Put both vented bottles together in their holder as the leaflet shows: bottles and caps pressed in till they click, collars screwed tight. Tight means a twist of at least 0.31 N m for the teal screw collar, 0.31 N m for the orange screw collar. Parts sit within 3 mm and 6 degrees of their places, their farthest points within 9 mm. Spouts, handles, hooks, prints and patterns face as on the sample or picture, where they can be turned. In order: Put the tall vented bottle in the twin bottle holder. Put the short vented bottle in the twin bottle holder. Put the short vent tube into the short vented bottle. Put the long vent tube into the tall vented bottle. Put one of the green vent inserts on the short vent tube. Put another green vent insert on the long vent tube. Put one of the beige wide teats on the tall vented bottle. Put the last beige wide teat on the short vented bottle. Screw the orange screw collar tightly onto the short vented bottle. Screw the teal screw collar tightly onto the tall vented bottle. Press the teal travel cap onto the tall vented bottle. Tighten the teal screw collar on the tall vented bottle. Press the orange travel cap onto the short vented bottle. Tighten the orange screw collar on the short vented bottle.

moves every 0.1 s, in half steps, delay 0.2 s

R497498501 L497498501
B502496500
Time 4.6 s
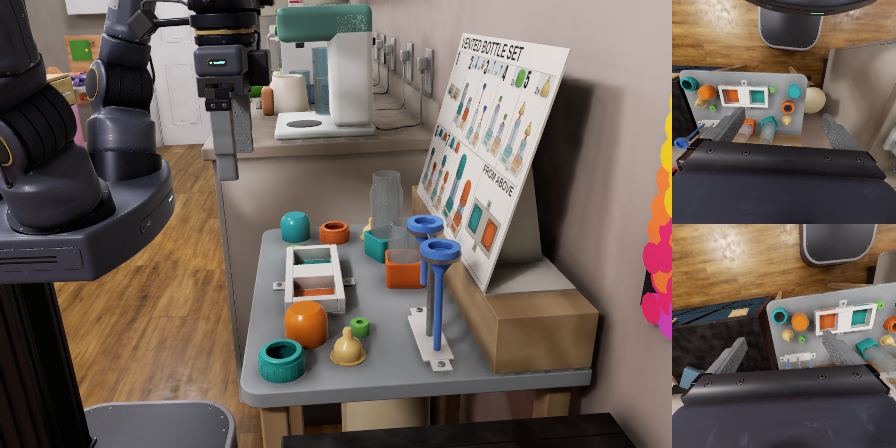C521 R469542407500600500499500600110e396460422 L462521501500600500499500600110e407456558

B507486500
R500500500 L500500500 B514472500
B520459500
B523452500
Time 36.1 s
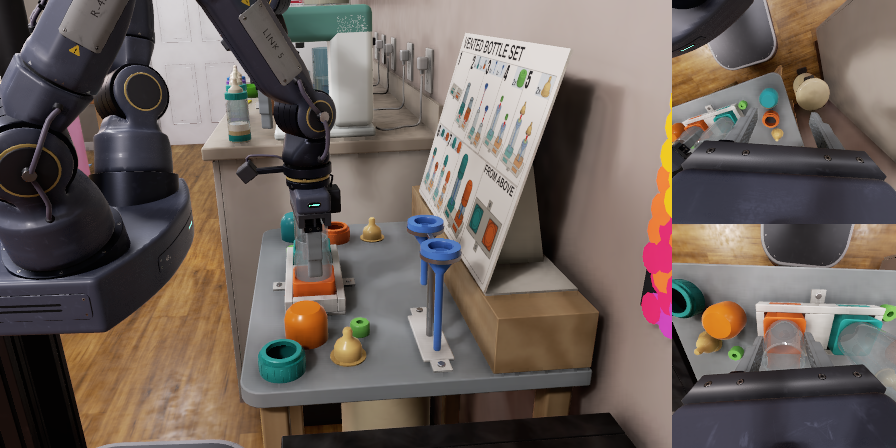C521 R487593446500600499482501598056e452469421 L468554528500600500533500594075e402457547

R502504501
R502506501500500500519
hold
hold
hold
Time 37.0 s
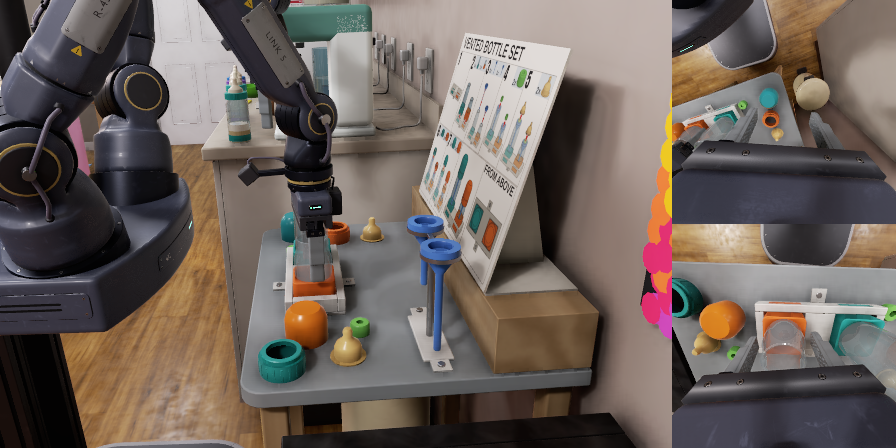C521 R487594446499600499482501598075e453469422 L468553528500600500533500594075e402457547

R498456499500500500484
R500432500
R506418496500498500500
R530422486500488500500
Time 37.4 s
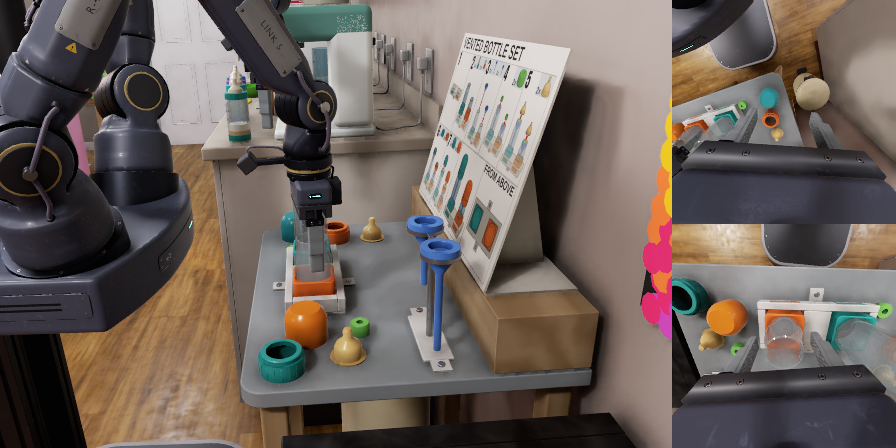C521 R487588446499600499482501598075e451467420 L468554528500600500533500594075e402457547

R555434474500476500500
R578446465500462500500
R589452462500450500500
R595456458500442500500
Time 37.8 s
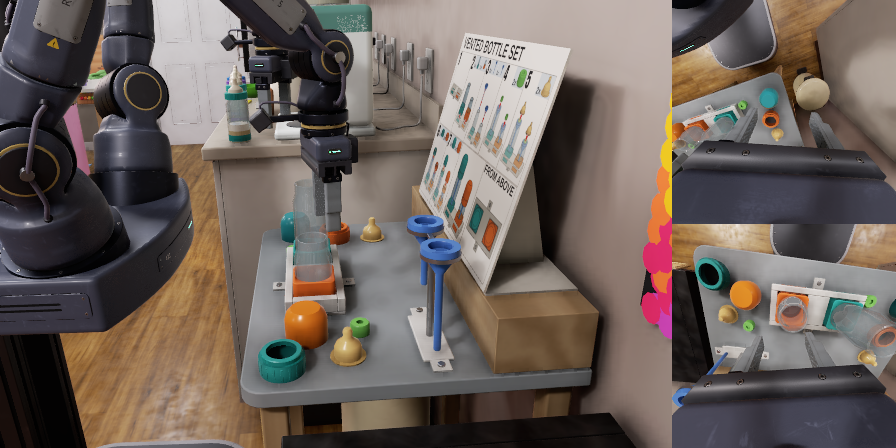C521 R495573442500600499470500595059e444463413 L468553528500600500533500594075e402457547

R595460458500440500500
R592472459501446498500
R586484463501456498500
R563502473500470500500
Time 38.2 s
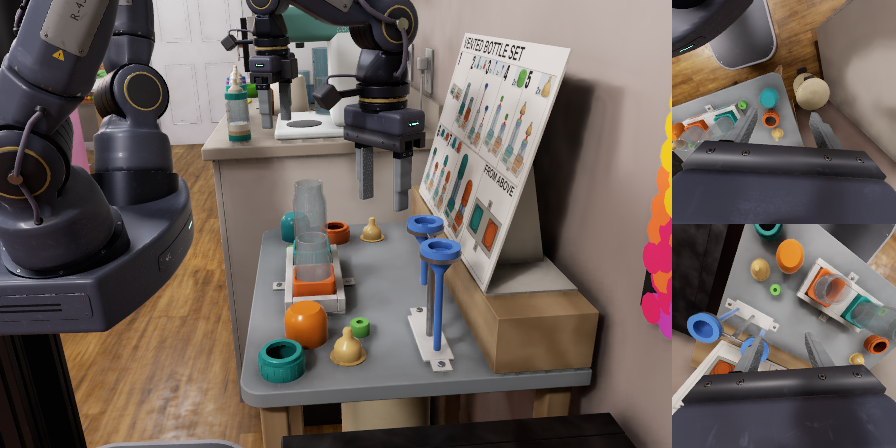C521 R515564434499600500434500576059e451468407 L468553528500600500533500594075e402457547

R535516484500486500500
R513514493501494498500
hold
hold
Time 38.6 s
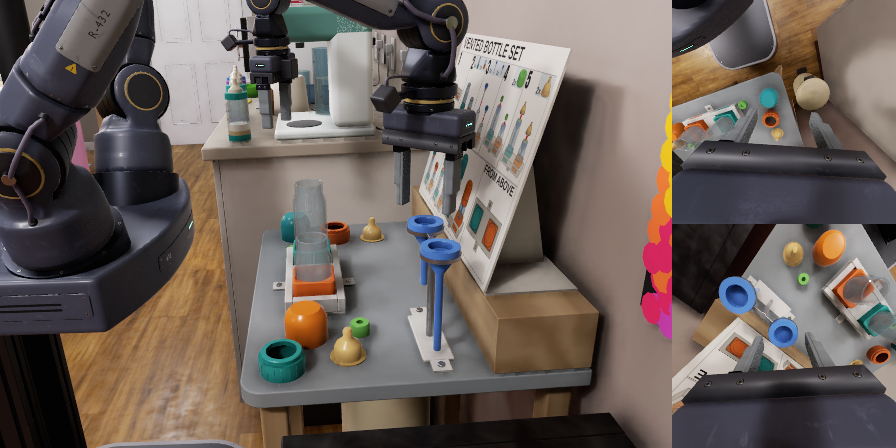C521 R527565429499600500422499562059e459474405 L468554528500600500533500594075e402457547

hold
hold
R498512499
R498524499498502499497
R496526498
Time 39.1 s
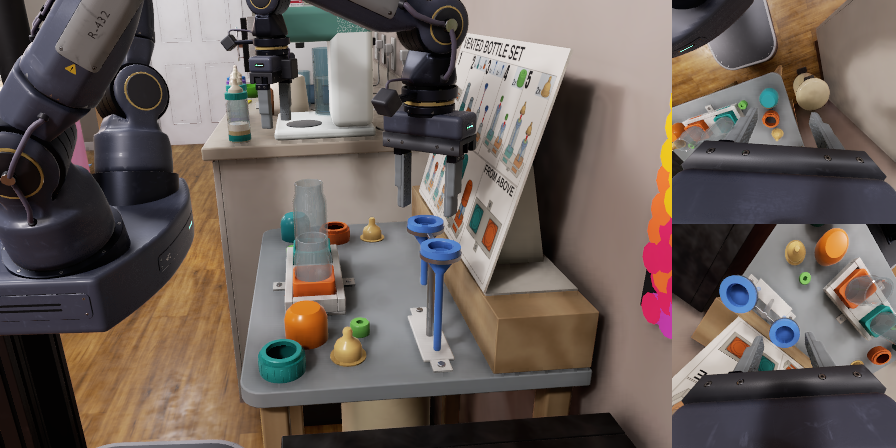C521 R527565428500600500421500562059e459475405 L468554528500600500533500594075e402457547

R497518501500500500500
R498510499
R498504499500500500497
hold
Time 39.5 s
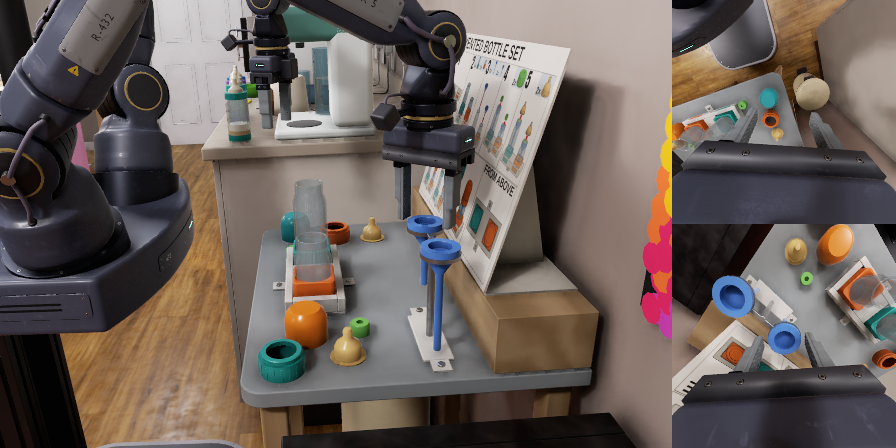C521 R527570428500600500422500562056e461476406 L468553528500600500533500594075e402457547

R497498501500500500497
hold
R498498499500500500497
hold
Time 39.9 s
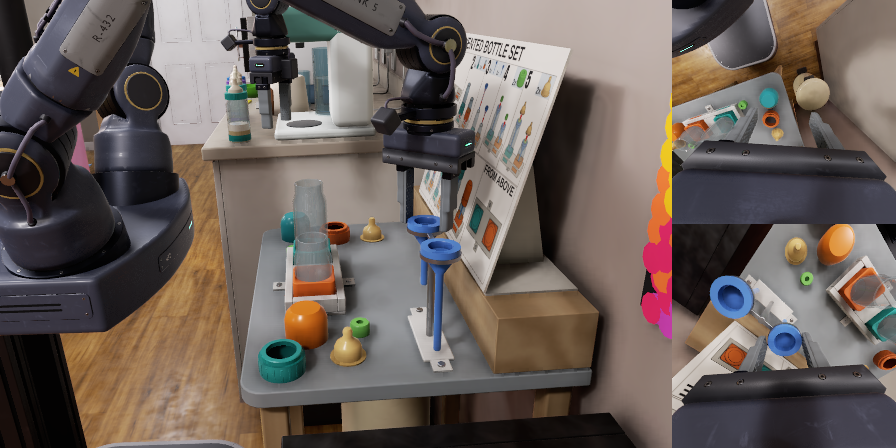C521 R527571428500600499422500562050e461476406 L468554528500600500533500594075e402457547

R498498499500500500497
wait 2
R498500499501500498496
R498500499501500498509
hold
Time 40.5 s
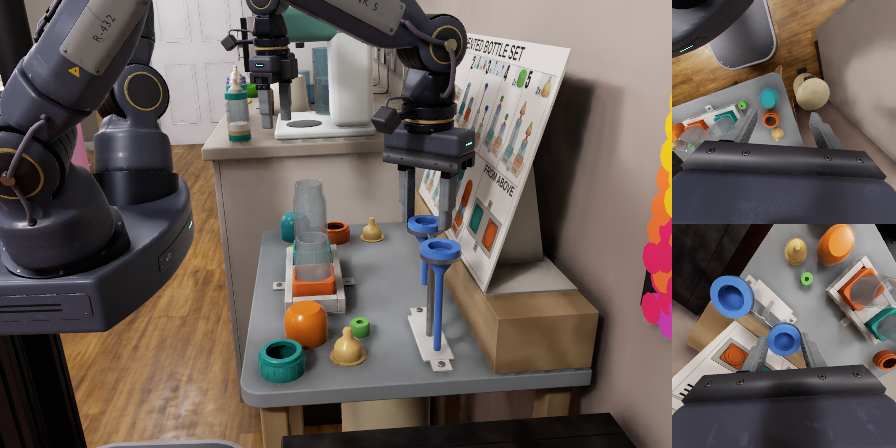C521 R527570428500600499422500562046e461476406 L468554528500600500533500594075e402457547

hold
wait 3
R498490499
R498478499
R497452501
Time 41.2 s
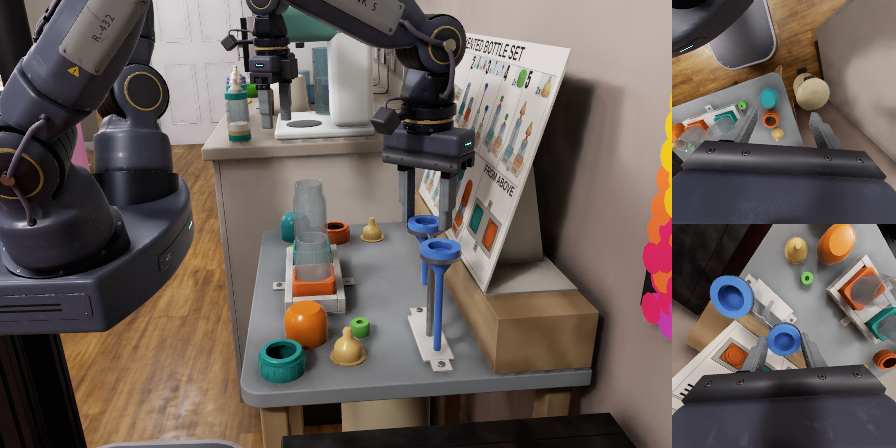C521 R527570428500600500422500562047e461476405 L468554528500600500533500594075e402457547

R497430501
R498410499
R497406501
R484426505
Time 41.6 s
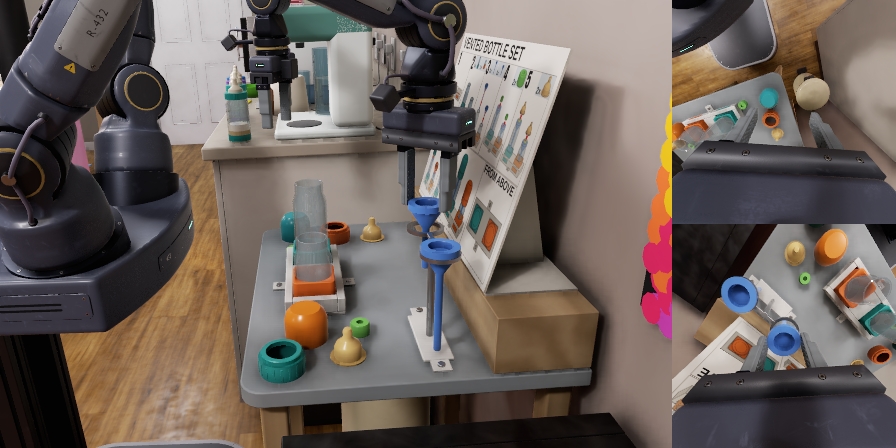C521 R527562428500600500422500562047e458473405 L468554528500600500533500594075e402457547

R466450514
R436480526
R412498537
R399512541
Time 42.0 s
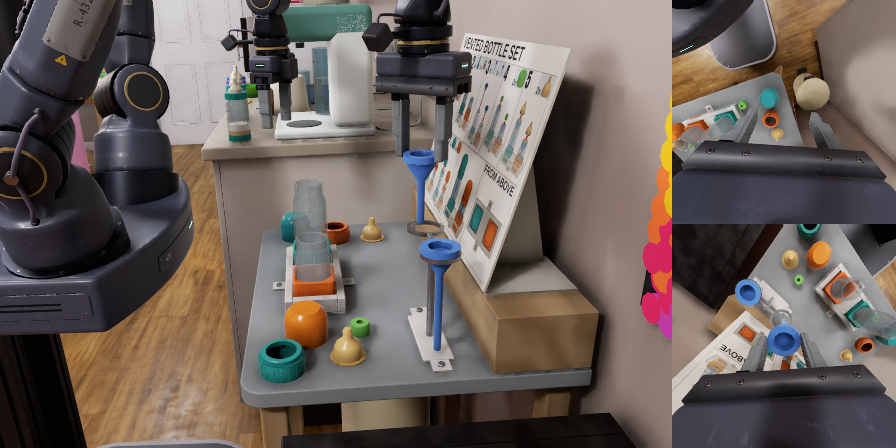C521 R524546430501600500422500562047e452469405 L468554528500600500533500594075e402457547

R396518542
R396526542
R404534539
R420544534
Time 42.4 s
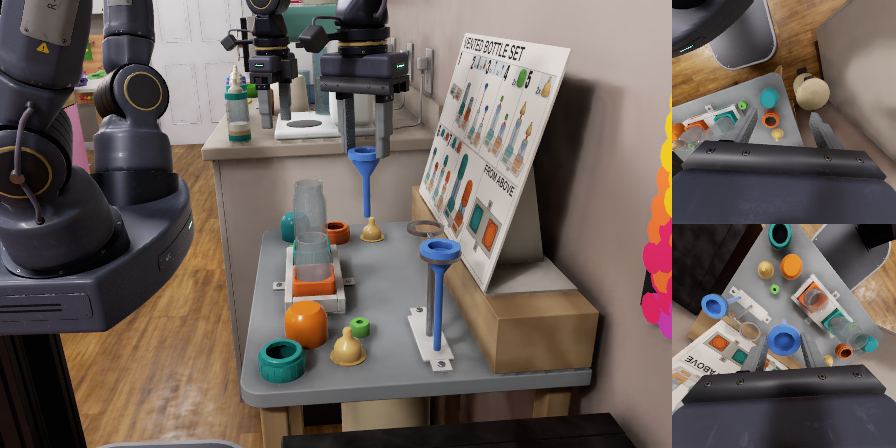C521 R504548438501600500422501562047e440462403 L468553528500600500533500594075e402457547

R441556524
R470576512
R490588502
R496576498
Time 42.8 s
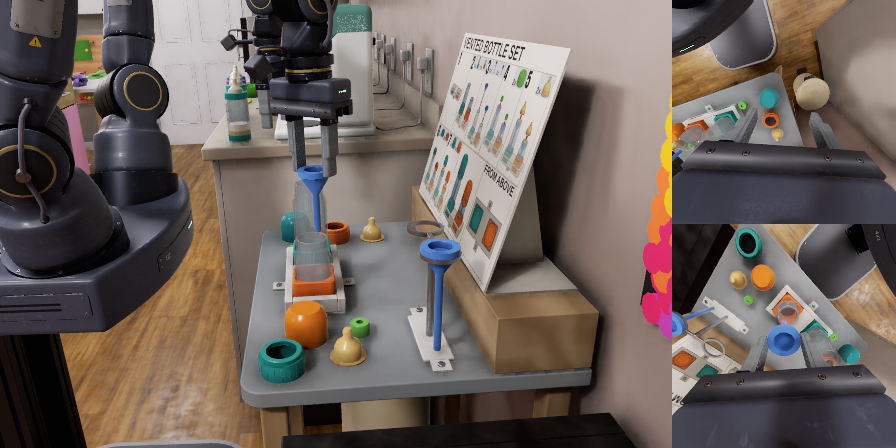C521 R488558446501600500422501562047e435459404 L468553528500600500533500594075e402457547

R498554499
R498526499
R498508499500500500500
hold
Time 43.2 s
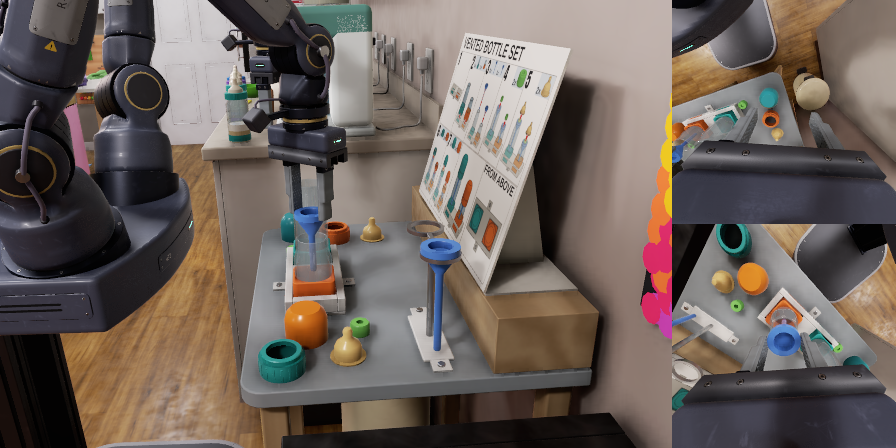C521 R487573446500600500422500562047e443462408 L468554528500600500533500594075e402457547

hold
R498512499
R498524499
R498526499
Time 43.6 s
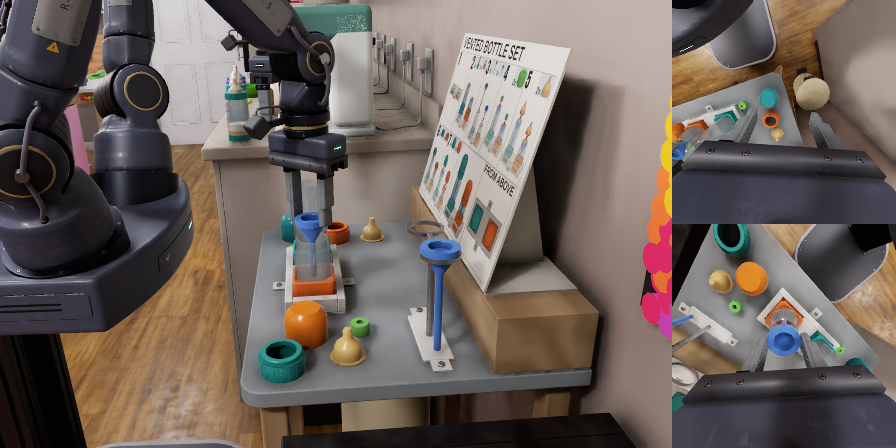C521 R487575446500600500422500562047e443463408 L468554528500600500533500594075e402457547

R498518499
R496512498
R498510499
R498506499
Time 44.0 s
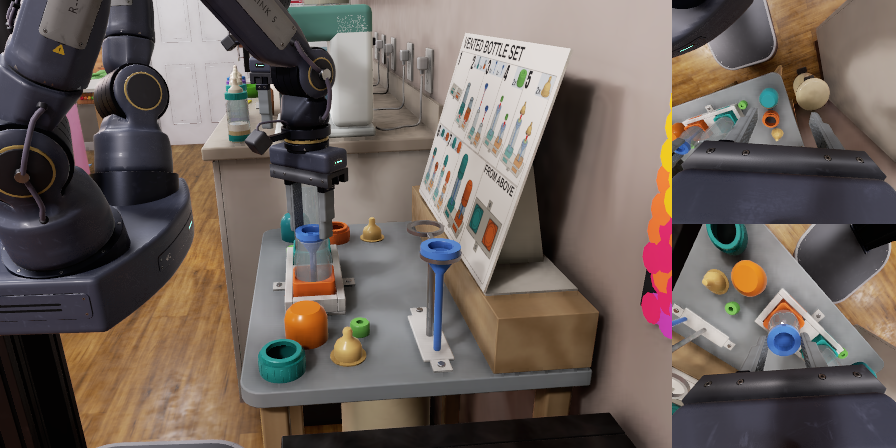C521 R487580446500600500422500562047e446464410 L468554528500600500533500594075e402457547

R498502499500500500509
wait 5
R498500499
R498500499500500500519
hold
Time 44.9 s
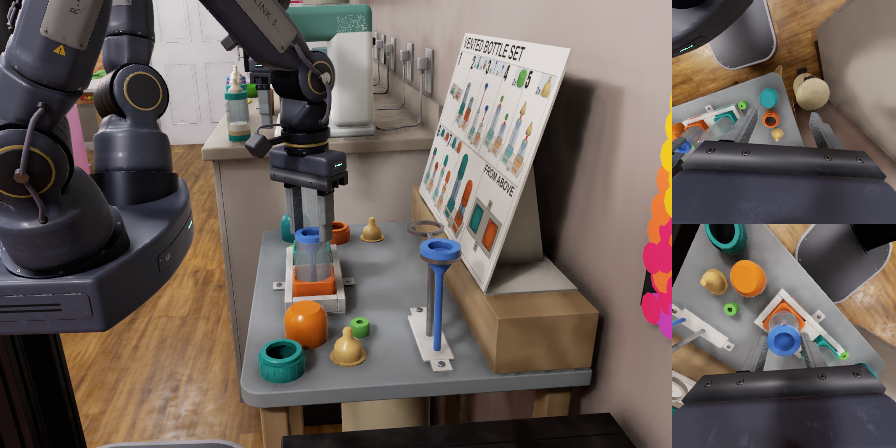C521 R487581446500600500422500562047e447465410 L468554528500600500533500594075e402457547

R498498499
hold
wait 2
R501480498501500498493
R505460494
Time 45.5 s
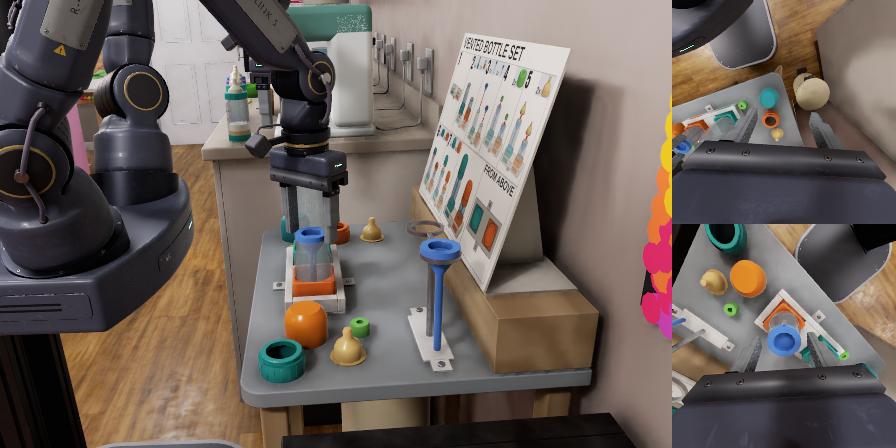C521 R487581446500600500422500562066e447465410 L468553528500600500533500594075e402457547

R522446478
R541442458
R561450441
R571460430
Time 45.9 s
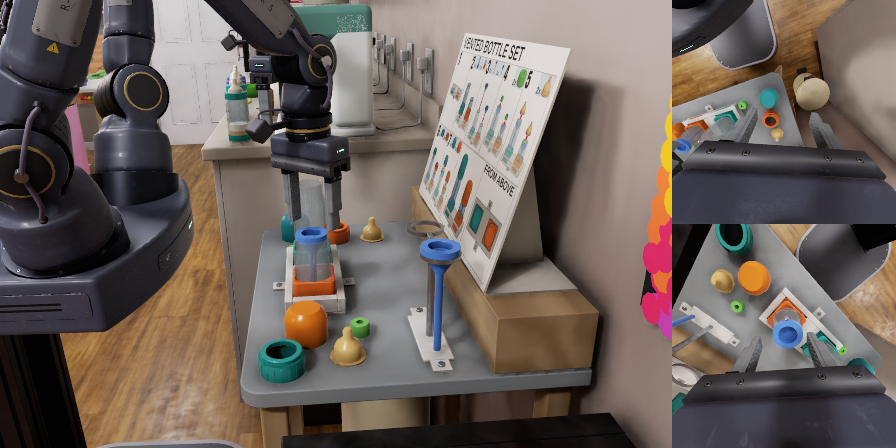C521 R489574444501600500422501562059e443463407 L468553528500600500533500594075e402457547

R574472428499500502500
R577478427
R581482424
R578486425
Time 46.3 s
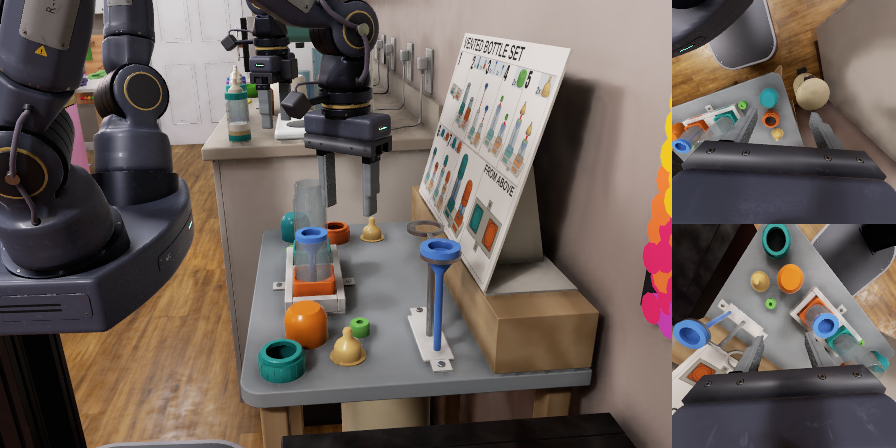C521 R503565431500600500422500562059e444464401 L468553528500600500533500594075e402457547

R578492425
R572500433
R555510449
R533516470
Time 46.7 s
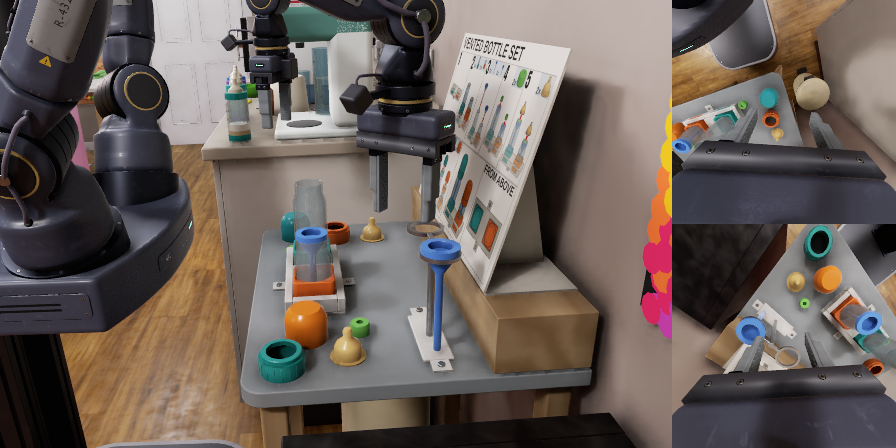C521 R520562415499600500422499562059e451470397 L468553528500600500533500594075e402457547

R513512487
hold
hold
hold
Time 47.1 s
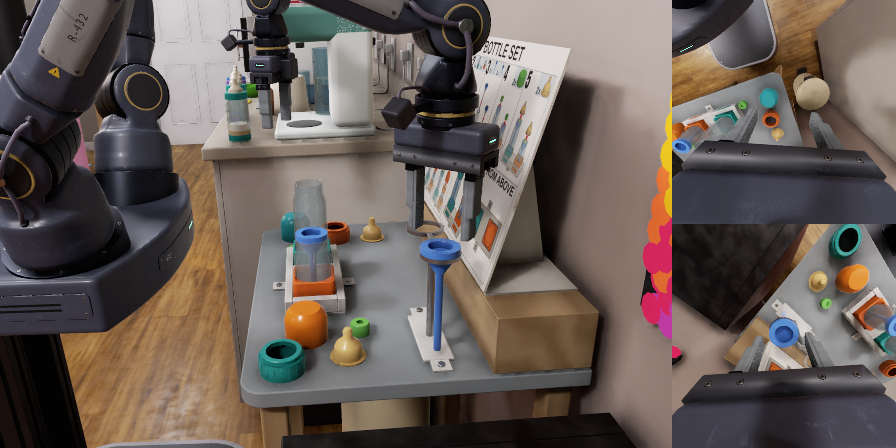C521 R528565407499600500422500562059e457475396 L468554528500600500533500594075e401457547

hold
R498512499
R498524499500500500497
R496526498
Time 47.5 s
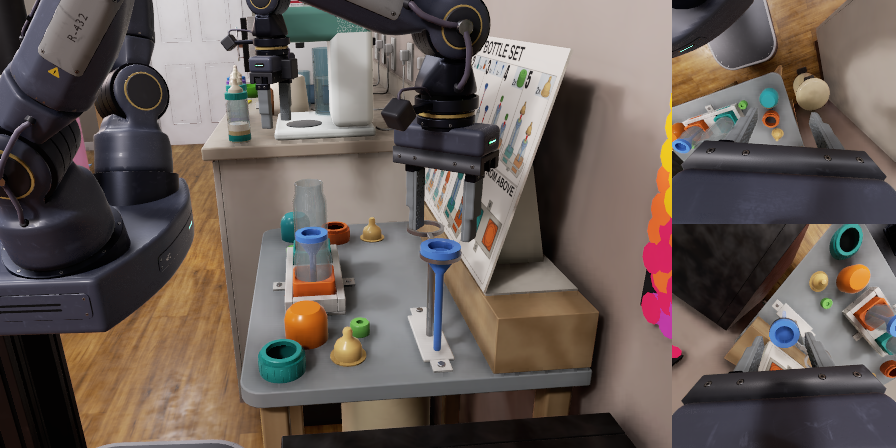C521 R528565407500600500422500562059e457475396 L468553528500600500533500594075e402457547

R497520501
R497510501
R498502499500500500497
R498498499
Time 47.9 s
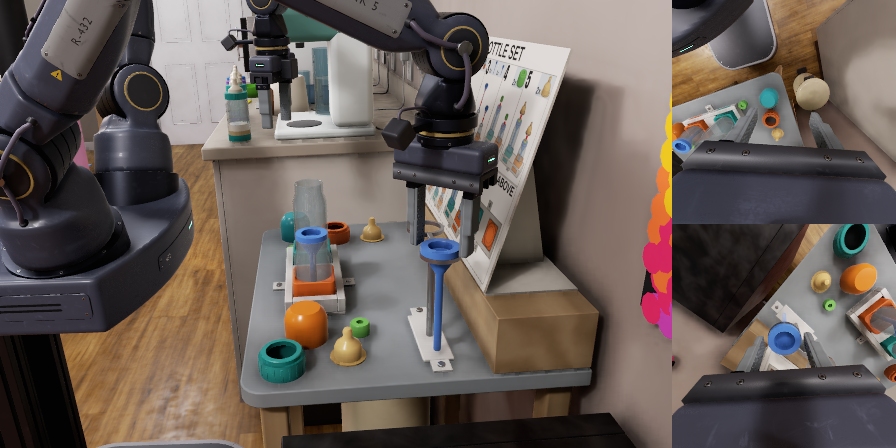C521 R528570407500600500422500562056e459477396 L468553528500600500533500594075e402457547

R497498501501500498497
hold
R498498499500500500497
hold
